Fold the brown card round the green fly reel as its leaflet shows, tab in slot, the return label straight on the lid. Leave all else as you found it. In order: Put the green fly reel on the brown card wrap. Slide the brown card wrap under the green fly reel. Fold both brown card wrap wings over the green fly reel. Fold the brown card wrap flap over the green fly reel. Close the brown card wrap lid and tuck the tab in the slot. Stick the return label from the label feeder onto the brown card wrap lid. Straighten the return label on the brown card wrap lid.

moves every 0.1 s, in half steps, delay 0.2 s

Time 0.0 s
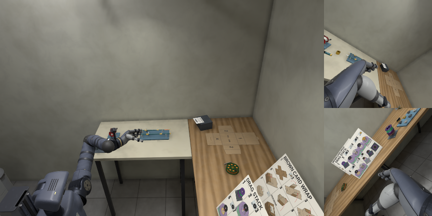C532 R473756392553528580570539440096t515488623i521606624m504606625r487607622l472604602e427766298 L455719525597521514516492402096t515512623i521394624m504394625r487393622l472396602e363742544

hold
R500498500 L500498500
R500494500e500494500 L500492500e500494500
R500486500e500486500 L500486500e500486500
R500478500e500478500 L500478500e500478500
R500472500e500472500 L499472498e500472500
R500466500e500466500 L499466498e500466500
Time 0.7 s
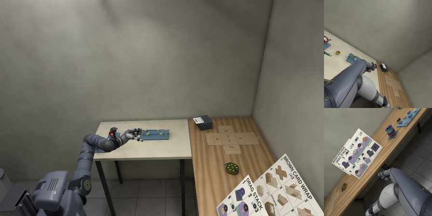C532 R473754392553528580570539440096t515488623i521606624m504606625r487607622l472604602e427765298 L455717525597521514516492402096t515512623i521394624m504394625r487393622l472396602e363740544

R500460500e500462500 L500460500e498460501
R499452498e501456502 L498454501e497454499
R497448499e501452502 L498448501e496448497
R500450500e501452502 L500450500e499452498
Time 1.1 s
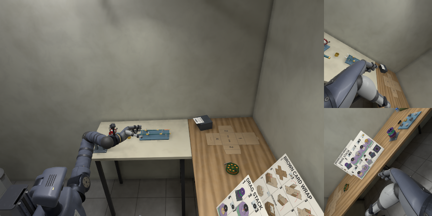C532 R473747392553528580570539440096t515488623i521606624m504606625r487607622l472604602e427758298 L455710525597521514516492402096t515512623i521394624m504394625r487393622l472396602e363733544

R500458500e500458500 L500456500e500458500
R500462500e500460500 L500462500e501462502
R500456500e500456500 L500458500e500458500
R500456500e500456500 L500456500e500456500
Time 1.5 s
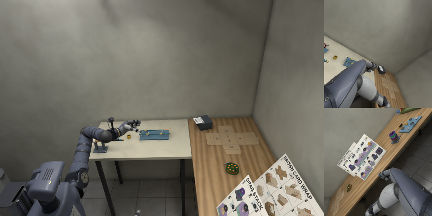C532 R473736392553528580570539440096t515488623i521606624m504606625r487607622l472604602e428748298 L455700525597521514516492402096t515512623i521394624m504394625r487393622l472396602e362722543

R500456500e500456500 L499456498e500456500
R500456500e500456500 L499456498e500456500
R500456500e500456500 L500454500e500456500
R500458500e500458500 L500456500e500458500
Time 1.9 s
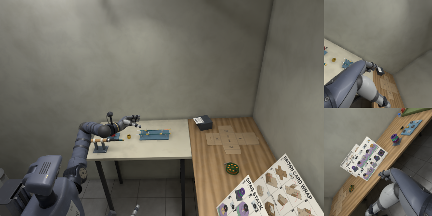C532 R473727392553528580570539440096t515488623i521606624m504606625r487607622l472604602e428739298 L455690525597521514516492402096t515512623i521394624m504394625r487393622l472396602e362713543

R500460500e500460500 L500460500e500460500
R499460498e500462500 L500462500e500462500
R499460498e500462500 L500462500e500462500
R500460500e500460500 L500460500e500460500
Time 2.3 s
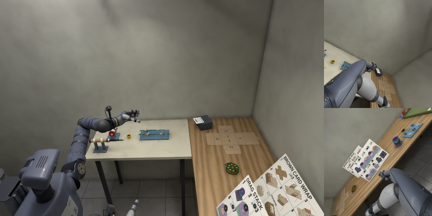C532 R473718392553528580570539440096t515488623i521606624m504606625r487607622l472604602e428730298 L455681525597521514516492402096t515512623i521394624m504394625r487393622l472396602e362704543

R500460500e500460500 L500460500e500460500
R500460500e500460500 L500460500e500460500
R500462500e500460500 L500460500e500460500
R500460500e500460500 L499460498e501460502
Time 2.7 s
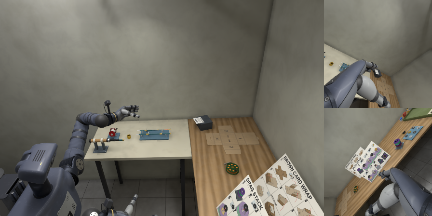C532 R473709392553528580570539440096t515488623i521606624m504606625r487607622l472604602e428721298 L455673525597521514516492402096t515512623i521394624m504394625r487393622l472396602e362696543

R500456500e500458500 L499458498e501458502
R500454500e500454500 L500454500e500456500
R500458500e500456500 L500456500e500458500
R499460498e500460500 L500460500e500460500
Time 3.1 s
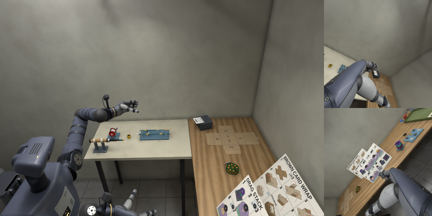C532 R473700392553528580570539440096t515488623i521606624m504606625r487607622l472604602e428712298 L455664525597521514516492402096t515512623i521394624m504394625r487393622l472396602e362687543

R500458500e500460500 L500460500e500460500
R500460500e500460500 L500460500e500460500
R498460501e500460500 L500460500e500460500
R498462501e500462500 L500462500e500462500
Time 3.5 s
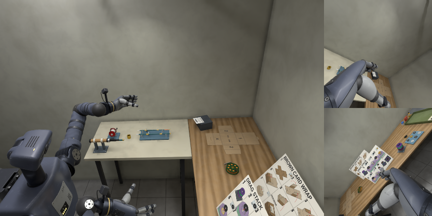C532 R473691392553528580570539440096t515488623i521606624m504606625r487607622l472604602e428703298 L455655525597521514516492402096t515512623i521394624m504394625r487393622l472396602e362678543

R500462500e500462500 L500460500e500462500
R500464500e499464498 L500464500e501464502
R499458498e499458498 L499458498e500458500
R499458498e500458500 L499460498e500460500
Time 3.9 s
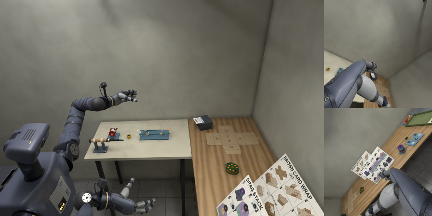C532 R473683393553528580570539440096t515488623i521606624m504606625r487607622l472604602e428695298 L455647525597521514516492402096t515512623i521394624m504394625r487393622l472396602e362669543

R500460500e500462500 L498460501e500462500
R500460500e500462500 L500460500e500462500
R500462500e500462500 L500462500e500462500
R500462500e500462500 L500462500e500462500
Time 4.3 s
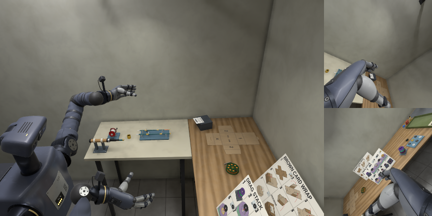C532 R473675392553528580570539440096t515488623i521606624m504606625r487607622l472604602e428686298 L455638525597521514516492402096t515512623i521394624m504394625r487393622l472396602e362661543

R500464500e500462500 L500462500e501462502
R500466500e499462498 L500466500e504466503
R500474500e496468497 L500474500e504474503
R500482500e499478498 L500482500e501482502
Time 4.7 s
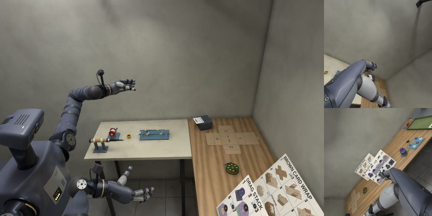C532 R473666392553528580570539440096t515488623i521606624m504606625r487607622l472604602e428678298 L455630525597521514516492402096t515512623i521394624m504394625r487393622l472396602e363653543

R500488500 L500488500e500488500
hold
hold
hold
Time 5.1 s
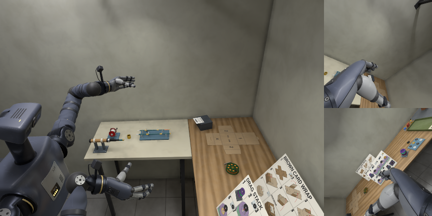C532 R473662392553528580570539440096t515488623i521606624m504606625r487607622l472604602e427673298 L455626525597521514516492402096t515512623i521394624m504394625r487393622l472396602e363648544

B500500505
B500500519
L498498501 B500500538
R498498505 L496498505 B500500552
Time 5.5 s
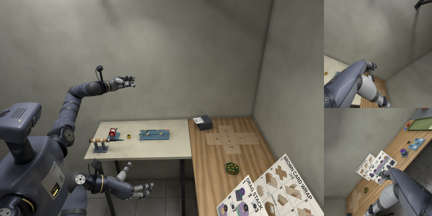C532 R473662393552528581571539441096t515488623i521606624m504606625r487607622l472604602e428673298 L454626526597521515517492402096t515512623i521394624m504394625r487393622l472396602e363648544

L495500507 B500500557
B500500552
R500500500 B500500538
R502500495 B500500519
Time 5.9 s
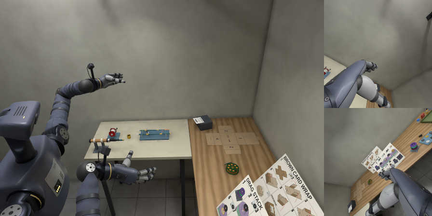C532 R473662413539528588579539452096t515488623i521606624m504606625r487607622l472604602e442673310 L435626541593521529532492405096t515512623i521394624m504394625r487393622l472396602e344649545

L504498491 B503500506
R503500492 L505498493 B509500506
B516500512
B524500519
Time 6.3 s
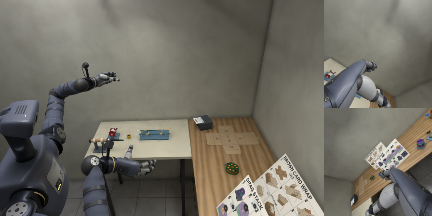C532 R473662420534528590581539457096t515488623i521606624m504606625r487607622l472604602e449673318 L428625545592521534537492407096t515512623i521394624m504394625r487393622l472396602e334649544

B531501525
B538501531
R504502503 B544501535
L502500499 B550502539
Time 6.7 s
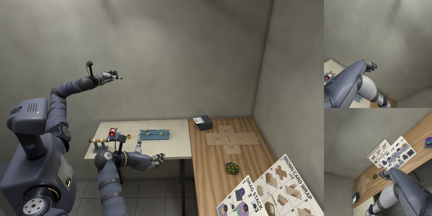C532 R483662430529528592584539462096t515488623i521606624m504606625r487607622l472604602e463673325 L430625553589521540543492410096t515512623i521394624m504394625r487393622l472396602e336648545

B555502545
B560503548
L501502506 B564503551
B567503554
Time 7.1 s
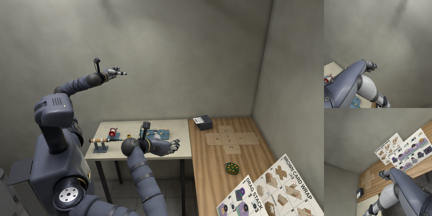C532 R501662452517528595588539472096t515488623i521606624m504606625r487607622l472604602e492673344 L433625567584521551553492416096t515512623i521394624m504394625r487393622l472396602e341649548

R500500504 B570504555
B572504558
B573504557
B573504557
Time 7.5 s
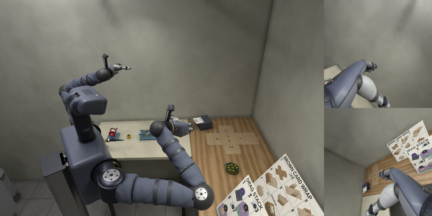C532 R520662485501528596591539488096t515488623i521606624m504606625r487607622l472604602e528673376 L434625587574521564567492426096t515512623i521394624m504394625r487393622l472396602e345649553

B573504558
B571504556
B569504554
B566504552
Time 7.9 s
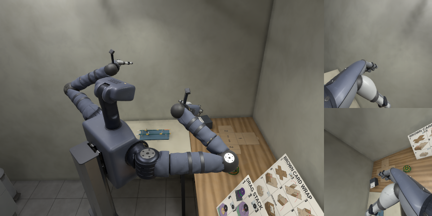C532 R534662523485528595592539503096t515488623i521606624m504606625r487607622l472604602e561673417 L432625608562521576578492438096t515512623i521394624m504394625r487393622l472396602e350649560

B563503549
B558503545
B553503542
R498498496 B548502538
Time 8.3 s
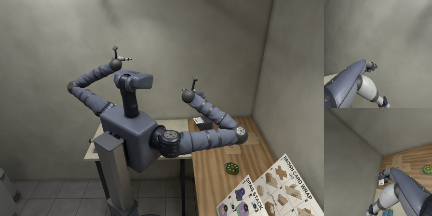C532 R541662558470528591590539518096t515488623i521606624m504606625r487607622l472604602e584673459 L426625627549521584587492451096t515512623i521394624m504394625r487393622l472396602e354649566

B542502531
L498498496 B535502527
B528501522
B521501515
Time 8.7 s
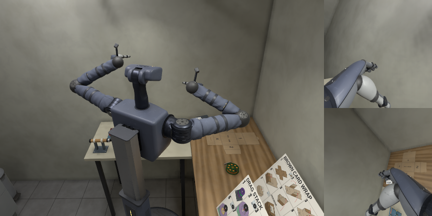C532 R542662584460528587588539528096t515488623i521606624m504606625r487607622l472604602e597673492 L420626640540521589592492461096t515512623i521394624m504394625r487393622l472396602e355649571

R499498494 L500498496 B514501510
hold
L499498494 B501501497
B500501489
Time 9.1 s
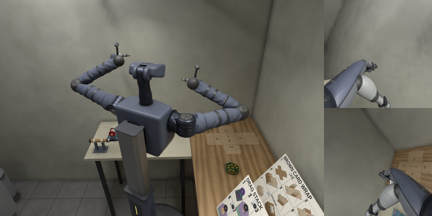C532 R542662594457528586587539531096t515488623i521606624m504606625r487607622l472604602e601673507 L419626645536521591593492465096t515512623i521394624m504394625r487393622l472396602e356648574

B500501477
R504500498 L504500503 B500501464
B500501453
B500501444
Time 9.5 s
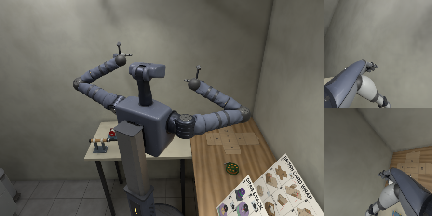C532 R547662589461528588588539527096t515488623i521606624m504606625r487607622l472604602e602673502 L426625646541521589591492460096t515512623i521394624m504394625r487393622l472396602e359648578

L505498497 B500501436
B500501430
R501500497 B500501425
B500501422
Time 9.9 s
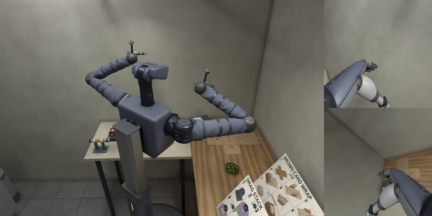C532 R563662574477528593591539511096t515488623i521606624m504606625r487607622l472604602e602673480 L454625651555521581583492445096t515512623i521394624m504394625r487393622l472396602e375647594

B501501420
B501501421
B501501423
B501501428
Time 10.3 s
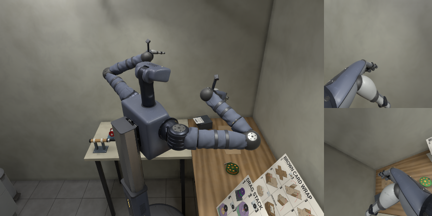C532 R579662549499528596591539490096t515488623i521606624m504606625r487607622l472604602e595673449 L491625650572521566568492427096t515512623i521394624m504394625r487393622l472396602e400647612

B501501434
B501501441
B501501450
L496500502 B501501461
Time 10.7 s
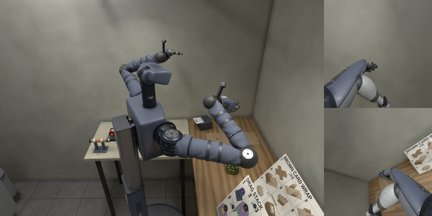C532 R588662524519528594587539471096t515488623i521606624m504606625r487607622l472604602e582673422 L524625641585521549551492415096t515512623i521394624m504394625r487393622l472396602e427647623

R499498503 B501501472
R497498504 B501501483
L496500502
R497500504
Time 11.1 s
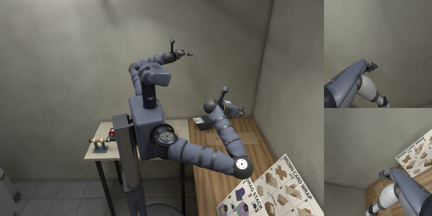C532 R591662511529528592584539462096t515488623i521606624m504606625r487607622l472604602e573673408 L539625634589521540542492410096t515512623i521394624m504394625r487393622l472396602e444648627

R499500503
L498500501
hold
hold
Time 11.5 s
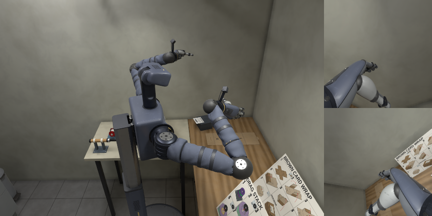C532 R591662511530528591583539461096t515488623i521606624m504606625r487607622l472604602e572673407 L539625634590521539541492409096t515512623i521394624m504394625r487393622l472396602e445648628

B500500500
R498500501
R496504506502498504500
R492508515504494507500
R488514524508490512500e502508504
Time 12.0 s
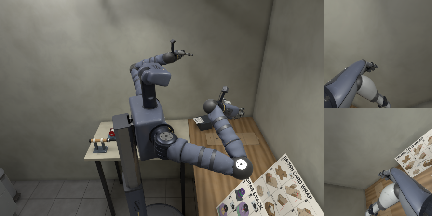C532 R591662511529528591583539461096t515488623i521606624m504606625r487607622l472604602e572673408 L539625634590521539541492409096t515512623i521394624m504394625r487393622l472396602e445648628

R482518531511486517500e502512504
R476522537513482520500e501514506
R469522545515480526500e504516507
R461524551519476533500e504522512
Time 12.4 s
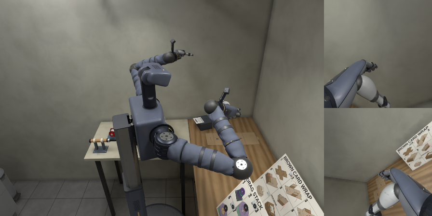C532 R588665517519524595582550471096t515488623i521606624m504606625r487607622l472604602e573675409 L539625634590521539542492409096t515512623i521394624m504394625r487393622l472396602e445648628

R456522554524474537500e502526513
R452520556527476545500e503530510
R446514557530474550500e502532517
R442506554534474557500e500536518
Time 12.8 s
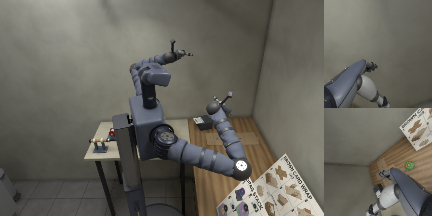C532 R578670528497511599569572494096t515488623i521606624m504606625r487607622l472604602e573679411 L539625634590521539542492409096t515512623i521394624m504394625r487393622l472396602e445648628

R445498550536476562500e498538519
R450488548539478568500e497540521
R459478543542480573500e497542520
R472470537544484578500e494544519
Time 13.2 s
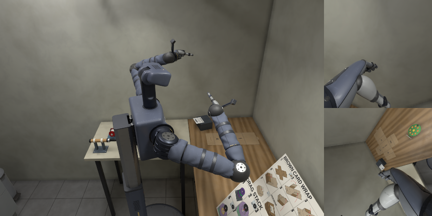C532 R566669540481481596531592524096t515488623i521606624m504606625r487607622l472604602e574686415 L539625634590521539542492409096t515512623i521394624m504394625r487393622l472396602e445648628

R489466530545488585500e491546522
R507466523545492589500e489550522
R531470516545496592500e486552521
R552478509544500594500e482554522
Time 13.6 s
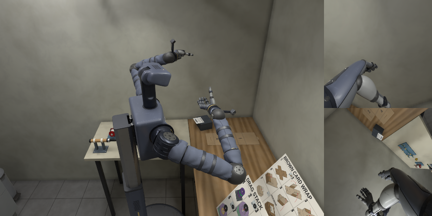C532 R562661547496443582474580554096t515488623i521606624m504606625r487607622l472604602e573696420 L539625634590521539541492409096t515512623i521394624m504394625r487393622l472396602e445648628

R572494504545506596500e479554524
R589514498544512599500e478554523
R597536491541516598500
R605564487537522598500e473552523
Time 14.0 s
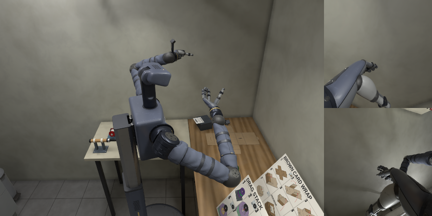C532 R576657548543432560436525573096t515488623i521606624m504606625r487607622l472604602e570706425 L539625634590521539542492409096t515512623i521394624m504394625r487393622l472396602e445648628

R603590481535526595500e472552523
R596614476531530592500e469548523
R582634472527534589500e468546521
R566650466524536587500e468544521
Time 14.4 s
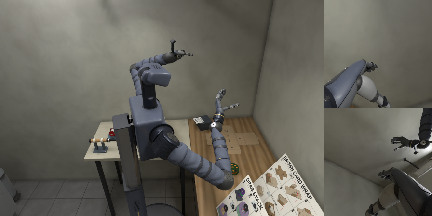C532 R600674544588468534455462581096t515488623i521606624m504606625r487607622l472604602e564717429 L539625634590521539542492409096t515512623i521394624m504394625r487393622l472396602e445648628

R546660463518538583500e467540519
R525662460512538577500e467536519
R505660457509540570500e467534519
R490652458504540565500e470532520
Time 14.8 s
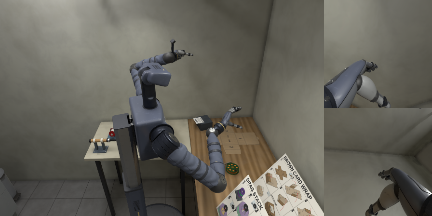C532 R613708536597525508510437577096t515488623i521606624m504606625r487607622l472604602e557726433 L539625634590521539542492409096t515512623i521394624m504394625r487393622l472396602e445648628

R481640463497538560500e473526527
R477624472489534557500e480520535
R472606481484530553500e483514542
R470586489481524546500e489510544
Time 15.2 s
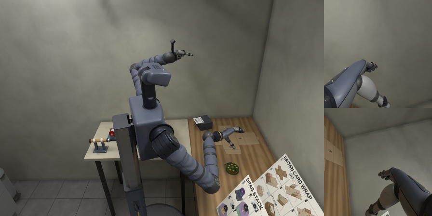C532 R610742526574565484557452566096t515488623i521606624m504606625r487607622l472604602e551733437 L539625634590521539542492409096t515512623i521394624m504394625r487393622l472396602e445648628

R465570493481516541500e491508540
R466554495482512536500e492506533
R470542498486508530500e492502529
R474530498491506522500e493500522
